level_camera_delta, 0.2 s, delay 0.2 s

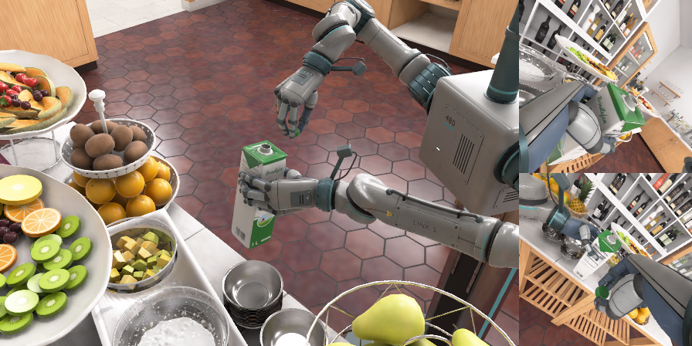R 78 574 877, -11 99 -9, -69 -14 -71, 20, tips 15 28 122, 23 63 123, 6 64 122, -8 29 64, -17 31 56. L 1 593 748, -55 17 81, 83 1 56, 60, tips 6 -11 121, 21 -85 123, 4 -87 123, -12 -90 119, -28 -92 103. Camera 833, 0 62 78, 100 0 0

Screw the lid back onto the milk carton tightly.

R501499500500500500485t502514496i499492498m500494498r500500499l501500501 L501498500500500500485t506464490i500514500m500515498r500505500l500501500
